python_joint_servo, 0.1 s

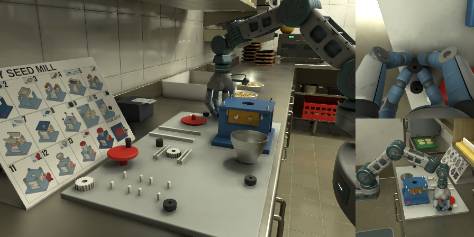R joints 70 -46 41 78 0 61 -58, 546 -344 889, 0 0 -100, 83 56 0, 19, tips 0 -19 157, 20 0 157, 0 19 158, -18 0 157. Torso joints 573. Base. Camera 308 717 1199, 35 -89 -30, -93 -37 1
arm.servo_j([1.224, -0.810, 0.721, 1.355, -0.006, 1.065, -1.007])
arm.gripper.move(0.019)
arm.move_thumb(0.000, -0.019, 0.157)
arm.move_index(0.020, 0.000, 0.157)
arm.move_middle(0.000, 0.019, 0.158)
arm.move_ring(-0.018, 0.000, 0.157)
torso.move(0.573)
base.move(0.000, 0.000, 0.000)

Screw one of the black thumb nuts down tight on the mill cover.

arm.servo_j([1.240, -0.842, 0.653, 1.390, -0.006, 1.099, -1.082])
arm.gripper.move(0.004)
arm.move_thumb(0.000, -0.002, 0.148)
arm.move_index(-0.006, 0.000, 0.142)
arm.move_middle(0.000, -0.009, 0.141)
arm.move_ring(0.007, 0.000, 0.142)
